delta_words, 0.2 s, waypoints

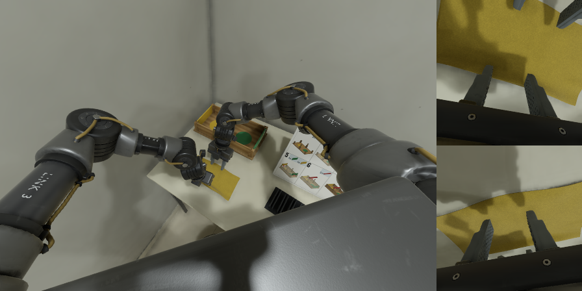R -4 710 383, -15 96 -23, 84 0 -54, 49. L -64 709 306, 13 97 22, 90 -2 -43, 47. Head -16 55. Camera 753, 0 82 57, 100 0 0

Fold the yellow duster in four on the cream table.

R right 0 L right 7 down 1 near 3 tipaway 1 cw 5 tipleft 1
